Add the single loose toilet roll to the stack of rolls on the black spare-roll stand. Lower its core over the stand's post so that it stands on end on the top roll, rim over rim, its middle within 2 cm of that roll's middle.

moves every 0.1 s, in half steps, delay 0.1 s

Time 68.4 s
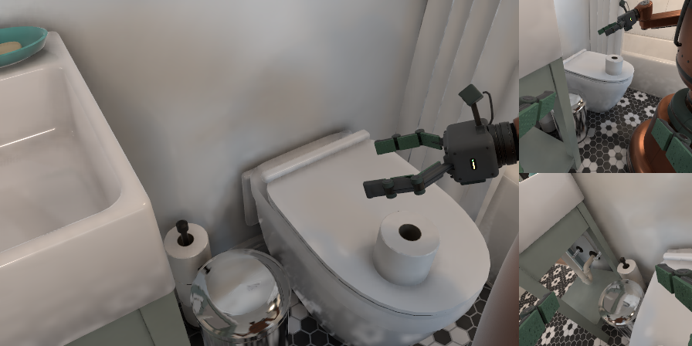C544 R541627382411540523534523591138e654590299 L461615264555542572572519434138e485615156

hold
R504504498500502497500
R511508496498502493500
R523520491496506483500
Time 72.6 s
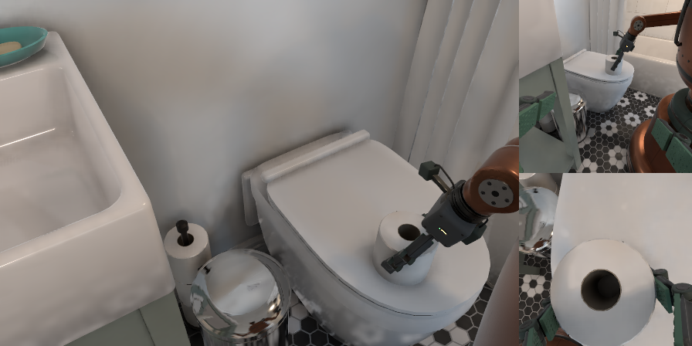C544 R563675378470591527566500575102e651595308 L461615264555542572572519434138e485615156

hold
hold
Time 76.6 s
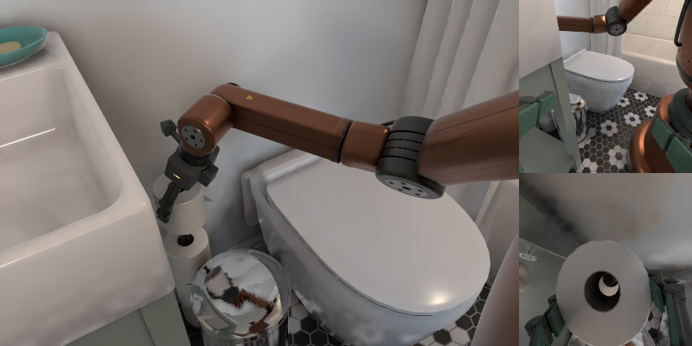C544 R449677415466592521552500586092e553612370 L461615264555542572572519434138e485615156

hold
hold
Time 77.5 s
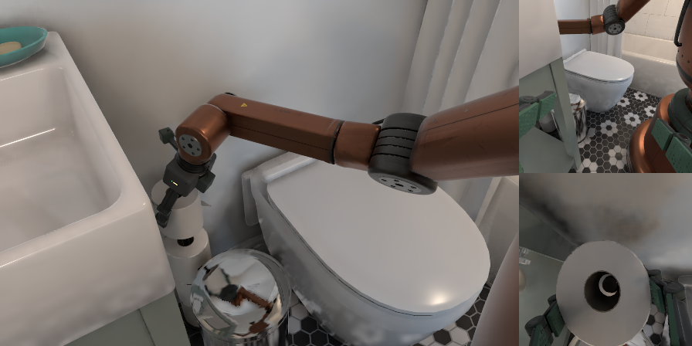C544 R447684417465591521552500586092e550611371 L461615264555542572572519434138e485615156

R501562498
R501556498
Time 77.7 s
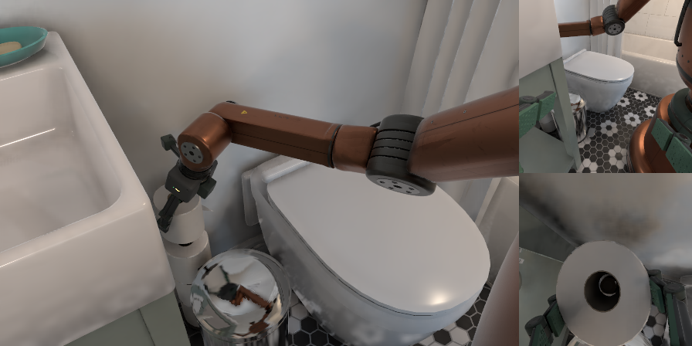C544 R447689417465591521552500586092e549611369 L461615264555542572572519434138e485615156

R503546500
R500532500
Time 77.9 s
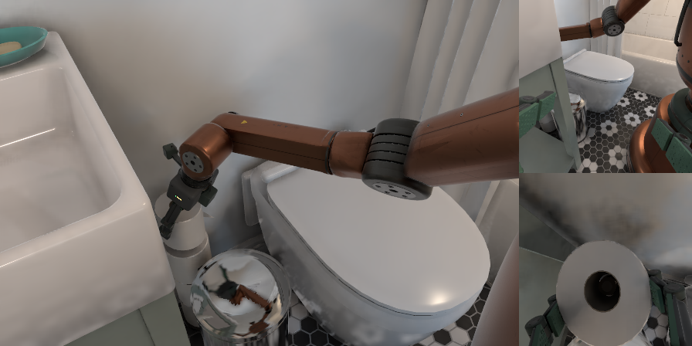C544 R447695417465591521552500586092e547612368 L461615264555542572572519434138e485615156

R498522499
R498512499
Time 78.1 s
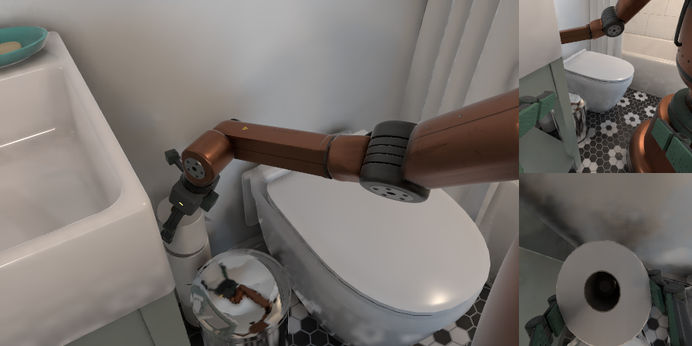C544 R448697417465591521552500586092e547612368 L461615264555542572572519434138e485615156

hold
hold
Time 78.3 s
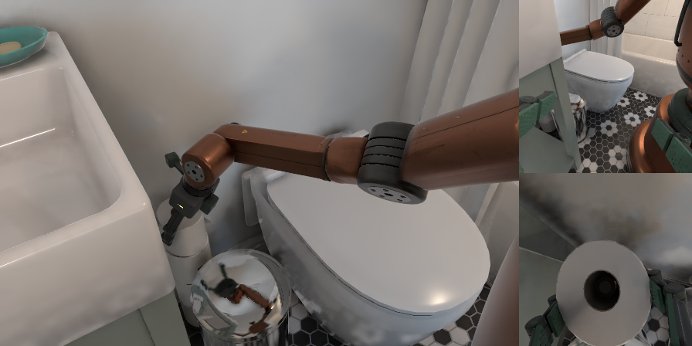C544 R447699417465591521552500586092e546612368 L461615264555542572572519434138e485615156

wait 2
R503504500
R503506500
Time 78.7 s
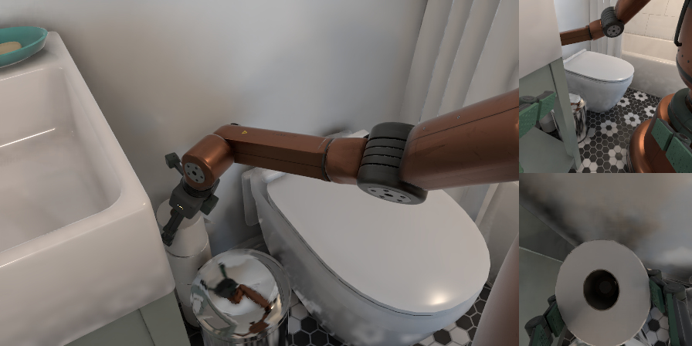C544 R447699417465591521552500586092e546612368 L461615264555542572572519434138e485615156

hold
R503508500498500499524
hold
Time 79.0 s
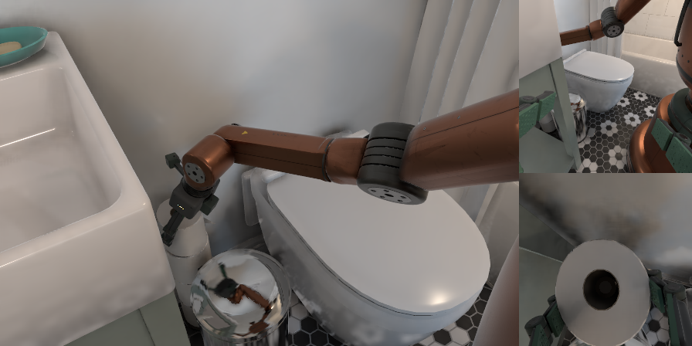C544 R447699417465591521552500586093e546612368 L461615264555542572572519434138e485615156

hold
hold
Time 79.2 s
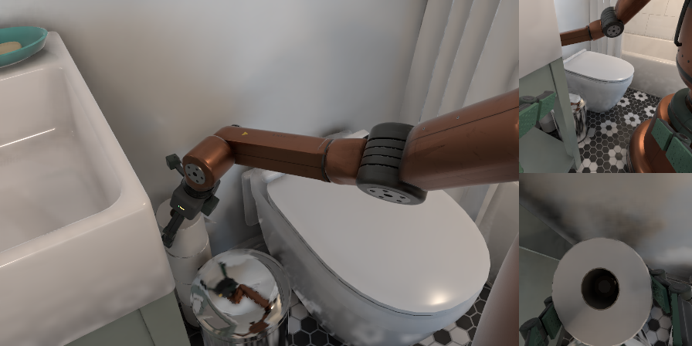C544 R448700417465591521552500586104e546612367 L461615264555542572572519434138e485615156

hold
hold
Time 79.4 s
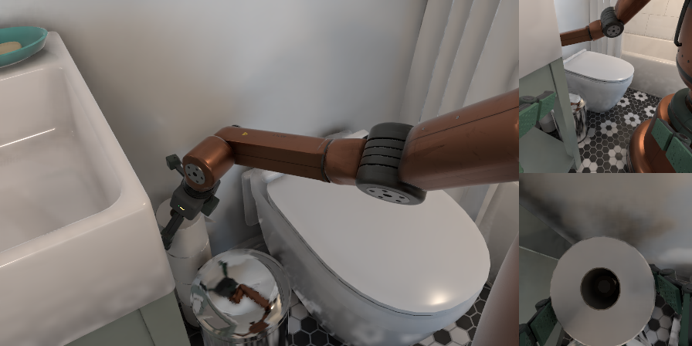C544 R448700417465592521552500586117e546612367 L461615264555542572572519434138e485615156

R500496500500500500516
R504486498
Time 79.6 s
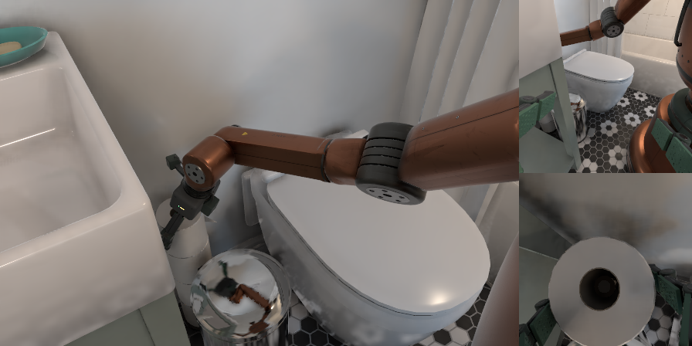C544 R448700417466592521552500586117e546612367 L461615264555542572572519434138e485615156

R511472493
R522446487
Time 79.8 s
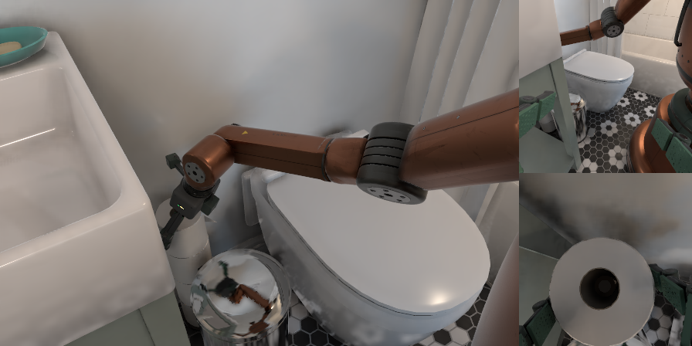C544 R448698417466592521552500586128e547612368 L461615264555542572572519434138e485615156

R530420480e565504513
R536402478e572500517
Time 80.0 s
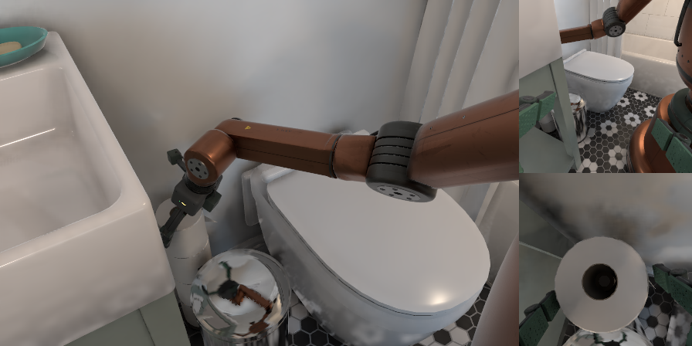C544 R451692415465591521552500586133e553612369 L461615264555542572572519434138e485615156

R539396478
R536404478
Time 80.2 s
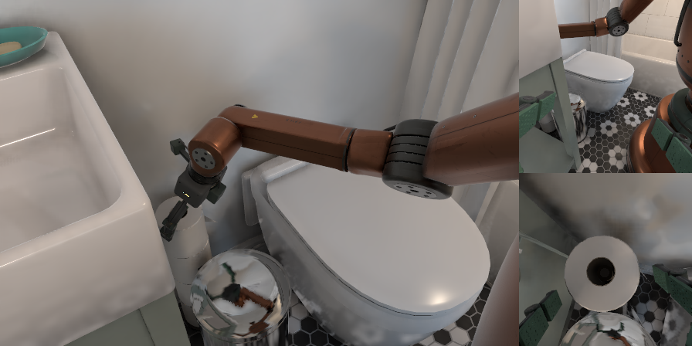C544 R453685414465591521552500586133e556613370 L461615264555542572572519434138e485615156

R531418482
R523442485
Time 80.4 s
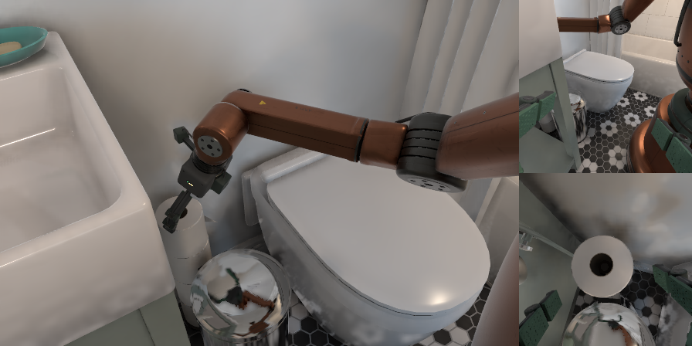C544 R457675411465591521552500586133e564611373 L461615264555542572572519434138e485615156

R513462490
R508480494
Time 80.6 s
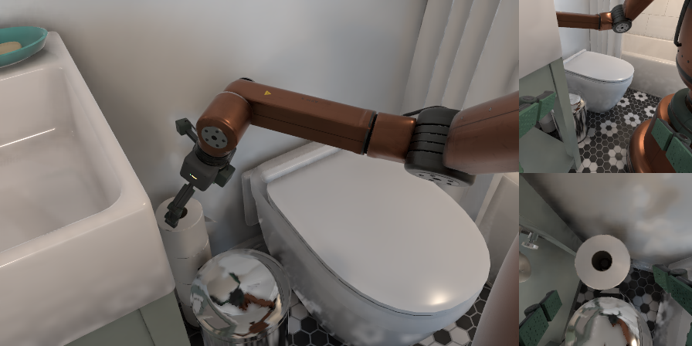C544 R458672411465591521552500586133e565610374 L461615264555542572572519434138e485615156

hold
hold
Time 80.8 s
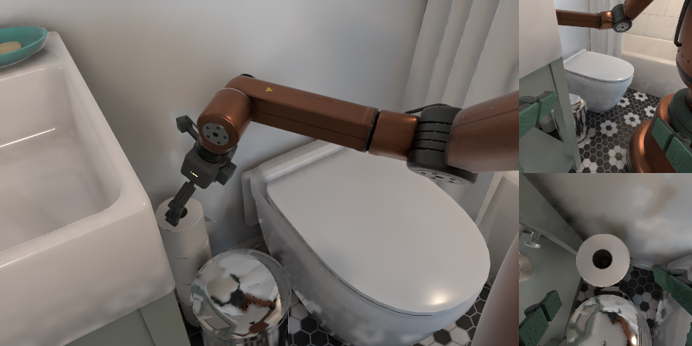C544 R459670410465591521552500586133e566610374 L461615264555542572572519434138e485615156

hold
hold
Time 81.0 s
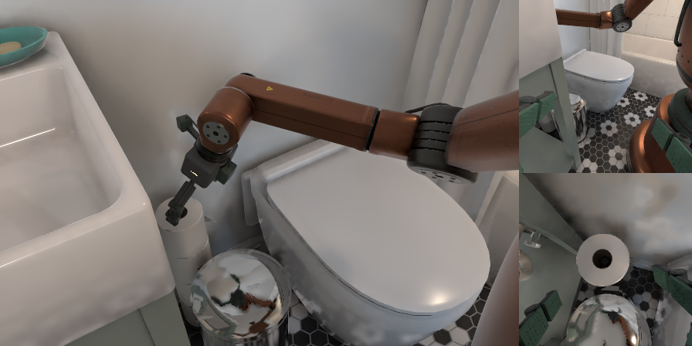C544 R459670410465592521552500586133e566610374 L461615264555542572572519434138e485615156

hold
hold
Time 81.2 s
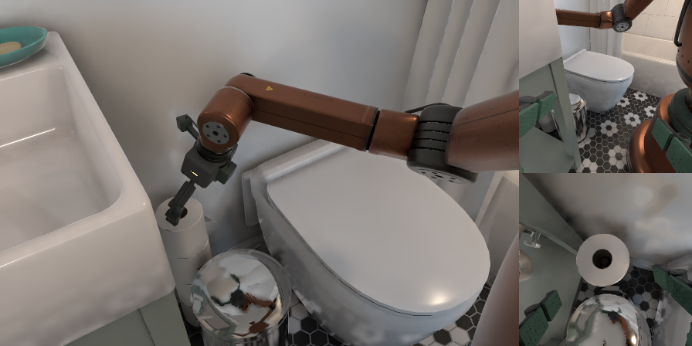C544 R459670410466592521552500586133e566610374 L461615264555542572572519434138e485615156

hold
hold
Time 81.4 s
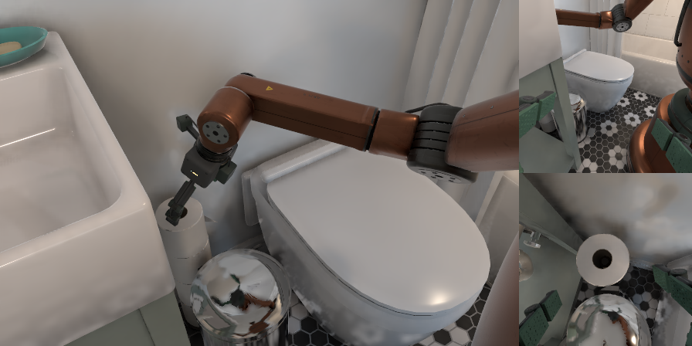C544 R459670410466592521552500586133e566610374 L461615264555542572572519434138e485615156

R500500500
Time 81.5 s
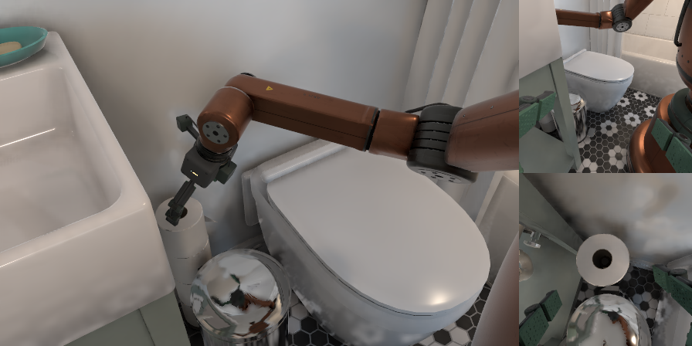C544 R459670410466592521552500586133e566610374 L461615264555542572572519434138e485615156

done
